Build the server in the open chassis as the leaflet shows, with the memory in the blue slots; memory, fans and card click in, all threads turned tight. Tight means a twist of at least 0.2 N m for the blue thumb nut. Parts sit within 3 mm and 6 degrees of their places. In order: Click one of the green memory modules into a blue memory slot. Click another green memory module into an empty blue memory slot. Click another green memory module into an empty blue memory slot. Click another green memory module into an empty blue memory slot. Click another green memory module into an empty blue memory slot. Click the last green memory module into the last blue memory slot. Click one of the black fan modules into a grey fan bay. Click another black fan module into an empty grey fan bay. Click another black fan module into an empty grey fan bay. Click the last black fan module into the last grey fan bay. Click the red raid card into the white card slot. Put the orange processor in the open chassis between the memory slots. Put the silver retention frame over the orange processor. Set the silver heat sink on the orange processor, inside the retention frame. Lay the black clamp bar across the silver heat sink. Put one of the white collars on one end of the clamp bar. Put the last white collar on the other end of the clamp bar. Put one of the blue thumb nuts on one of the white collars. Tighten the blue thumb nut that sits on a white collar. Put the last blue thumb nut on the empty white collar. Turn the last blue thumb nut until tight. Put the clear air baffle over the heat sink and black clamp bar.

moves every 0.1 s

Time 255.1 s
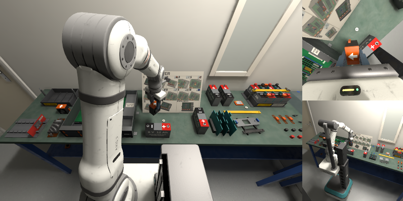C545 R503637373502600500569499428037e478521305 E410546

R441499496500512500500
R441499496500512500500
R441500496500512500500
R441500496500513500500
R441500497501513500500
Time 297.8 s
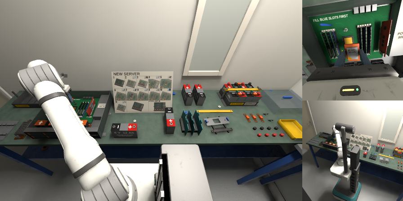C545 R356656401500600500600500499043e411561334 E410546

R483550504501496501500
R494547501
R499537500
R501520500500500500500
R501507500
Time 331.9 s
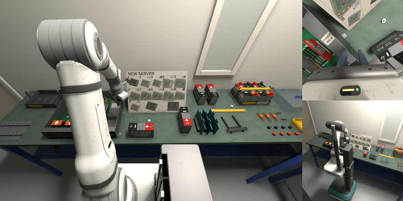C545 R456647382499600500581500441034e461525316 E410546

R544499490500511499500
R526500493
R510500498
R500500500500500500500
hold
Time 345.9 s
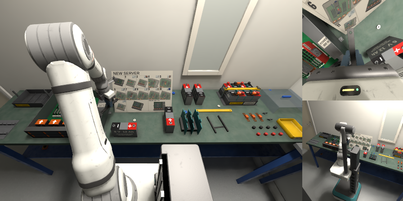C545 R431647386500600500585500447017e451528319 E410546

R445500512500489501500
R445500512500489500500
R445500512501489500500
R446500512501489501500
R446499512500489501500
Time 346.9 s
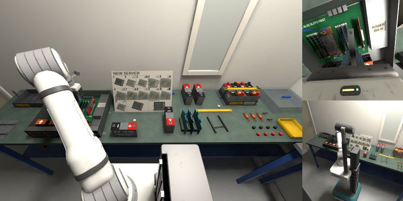C545 R376647399500600500599500484017e422547330 E410546

R446503512501489500500
R451512511501490500500
R458522509500491500500
R473529506500494501500
R487528503
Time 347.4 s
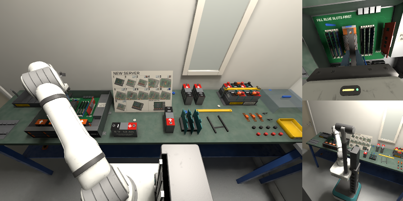C545 R353655404500600500600500500017e409566336 E410546

R498517501
hold
hold
R500499500
hold
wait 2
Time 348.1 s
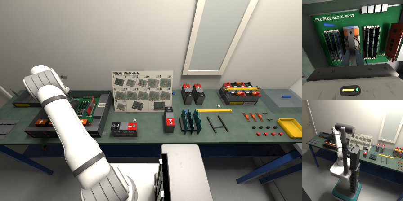C545 R352659404499600500600501500017e408568337 E410546

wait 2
R500501499
R501504499
R501507499
R501510499
R500513499
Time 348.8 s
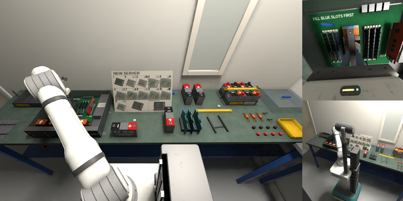C545 R352663404499600500600501500017e407569337 E410546

R500516500
R500515500
R500511500
hold
R500502500
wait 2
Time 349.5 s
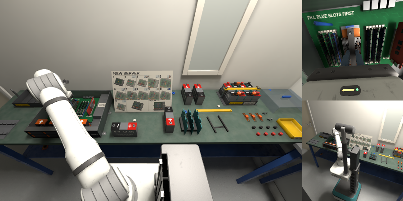C545 R352668404500600500600500500017e406572338 E410546

R500502500500500500511
hold
hold
hold
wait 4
R501486500
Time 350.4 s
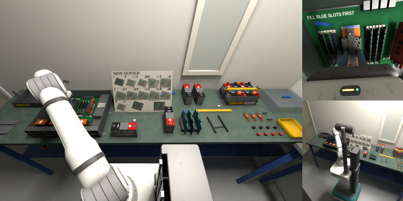C545 R352668404500600500600500500028e406572338 E410546

R502471500
R509456499
R519454496
R534462494
R546476491500500500506
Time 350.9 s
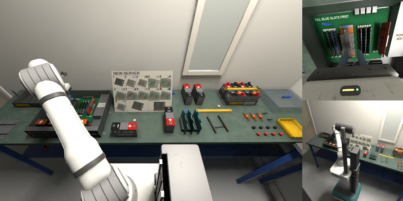C545 R360650402499600501600501500028e413558334 E410546

R554488489
R556495489
R556499489
R556500489
R556500489499500499500
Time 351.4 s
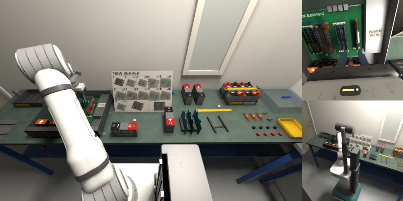C545 R387648397499600501600501500034e429542328 E410546

R557499489
R557500489
R556500489
R556499489
R556499489
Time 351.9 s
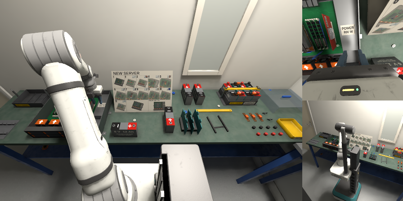C545 R416648391499600500600501500034e443532323 E410546

R557500489
R556500489
R556499490
R556499489
R556501489
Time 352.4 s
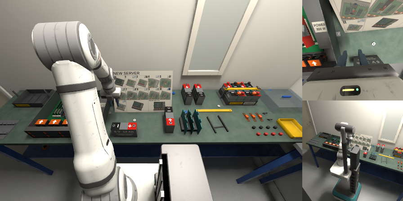C545 R445647385500600500600500500034e457527318 E410546

R555504489
R552514490
R546526491
R533539493
R520547496
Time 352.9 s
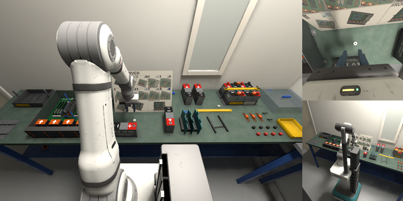C545 R469657380500600500600500500034e467528321 E410546

R509544498
R503535500
R500519500
hold
hold
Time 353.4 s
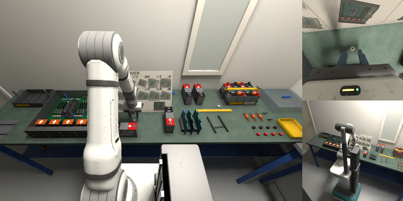C545 R471672380500600500600500500034e468535330 E410546

hold
hold
hold
hold
R499510500
R499520501
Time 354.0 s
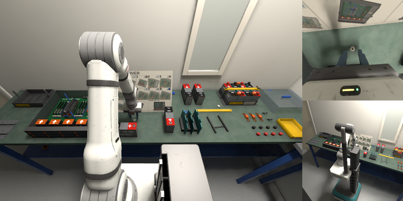C545 R471674380500600500600500500034e468535332 E410546

R499525501
R500520500
R500511500
R500504500
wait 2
R500500500500500500480
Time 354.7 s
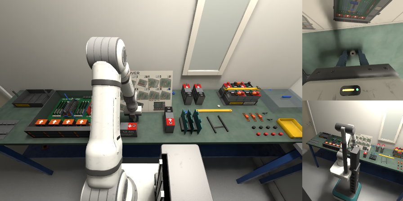C545 R471681380500600500600500500034e468541337 E410546

hold
hold
hold
hold
hold
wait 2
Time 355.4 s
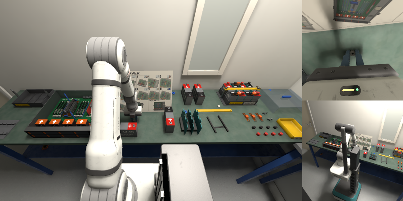C545 R471681380500600500600500500017e468541337 E410546

R500485500
R500469500
R500454500
R498448500
R490446501
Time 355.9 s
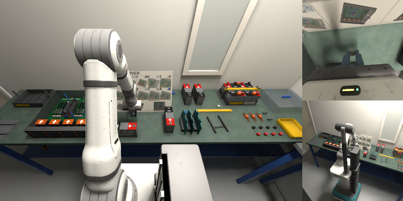C545 R471665380500600500600500500017e468531326 E410546

R480449501
R466460502
R455473503
R447487504
R443495504
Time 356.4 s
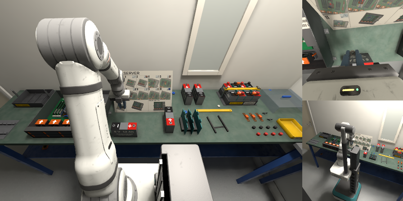C545 R453647381500600500600500500017e460525315 E410546

R442500504
R442500504
R443500503
R443500503
R443501504
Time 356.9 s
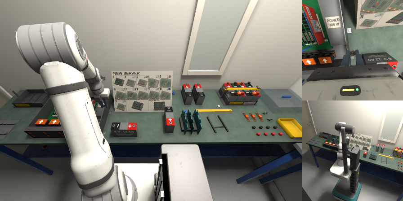C545 R424647383501600500600499500017e447528317 E410546

R442501504
R442500504
R443500504
R443500504
R443500504
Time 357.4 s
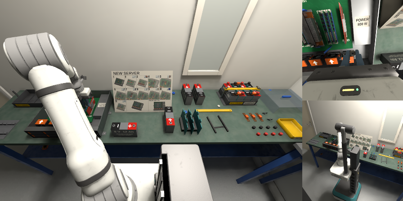C545 R394647386500600500600500500017e433535321 E410546

R442500503
R443500503
R443501504
R444503504
R448512504
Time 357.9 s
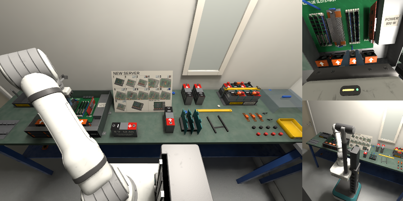C545 R365647388500600500600500500017e417546325 E410546

R455522503
R471529502
R486528501
R497518500
hold
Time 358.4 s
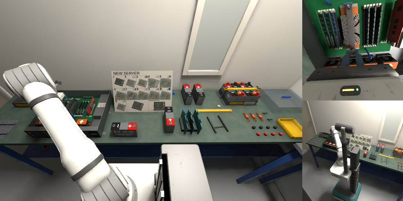C545 R352659388500600500600500500017e408558329 E410546

R500500500
hold
hold
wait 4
R501505500
R501510500
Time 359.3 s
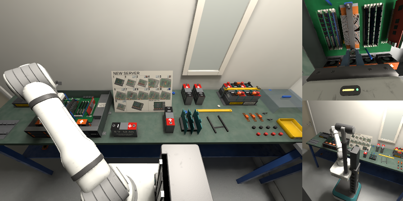C545 R352660389500600500600500500017e408558329 E410546

R501514500
R501514499
R501513499
R500510500
R500506500
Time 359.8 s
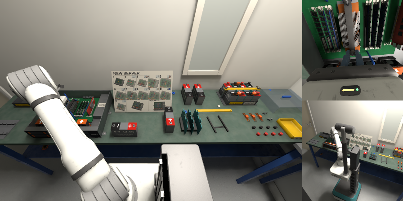C545 R352666388500600500600500500016e407560330 E410546

hold
hold
hold
R500500500500500500512
hold
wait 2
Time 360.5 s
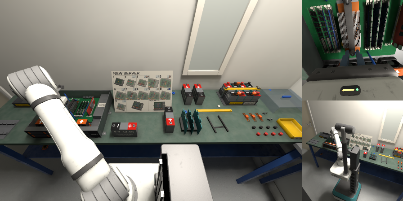C545 R352667388500600500600500500025e407561330 E410546

hold
hold
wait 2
R500485500
R502470501
R510457502
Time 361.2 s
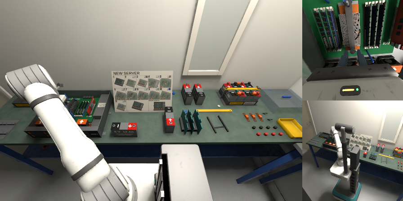C545 R352661388500600500600500500028e408558329 E410546

R522456502500501500500
R537466504500503500500
R550481505500504500506
R557493507500504500500
R558498507500504500500
